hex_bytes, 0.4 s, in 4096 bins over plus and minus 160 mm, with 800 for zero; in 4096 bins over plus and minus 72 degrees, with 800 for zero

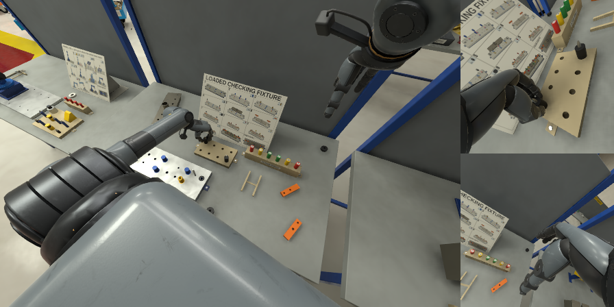R 243 242 314, 0 100 0, 55 0 83, 96, tips 17 -13 122, 29 106 123, 6 107 125, -18 107 121. L -131 679 537, 0 100 0, -91 0 -42, 14, tips 17 -31 123, 25 -63 124, 6 -61 124, -13 -40 64. Base. Camera 729, 0 83 55, 100 0 0

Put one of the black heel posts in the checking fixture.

8008008008008008000008008008008008008008008008008008008007D984551C8007FE7D5FF68008008007FF80C7FC8008148027FF7FF7CE800800800
